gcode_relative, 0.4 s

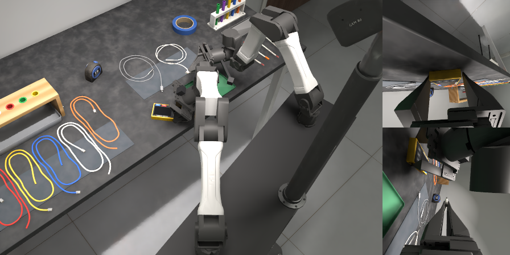R 500 -189 117, 56 82 -6, 3 6 100, 6. L 460 -61 15, 59 38 -72, -54 84 0, 74. Camera -68 637 1126, 33 -49 -81, -79 -61 6

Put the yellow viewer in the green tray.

T1 G91 G1 X-0.1 Y-0.3 Z0.1 A0.0 B0.0 C0.0 S0.0
T2 G91 G1 X0.8 Y-1.0 Z0.2 A-0.3 B-0.2 C0.0 S54.6
